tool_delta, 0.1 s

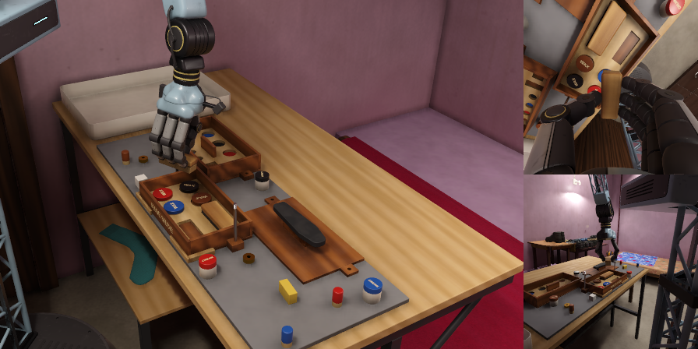R -186 694 1279, -13 99 -7, -43 -12 -89, 28, tips 0 -27 175, 30 25 178, 0 25 178, -30 25 178. Camera 891, 1 51 86, 100 -2 0

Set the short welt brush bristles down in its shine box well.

R541528519497500523485t500518494i500489497m500489497r500489497
